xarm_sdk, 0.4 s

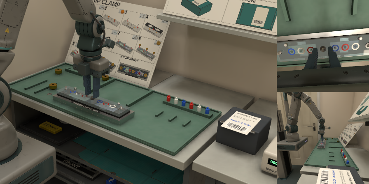R 450 -27 65, 4 0 -100, -5 -100 0, 24. Camera -498 -769 620, 78 47 -42, 53 -85 4
arm.set_servo_cartesian([449.6, -26.6, 65.0, -179.9, -2.3, -2.9])
arm.set_gripper_position(187)

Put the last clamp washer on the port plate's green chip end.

arm.set_servo_cartesian([447.3, 27.7, 80.1, -179.7, -1.7, -2.9])
arm.set_gripper_position(219)
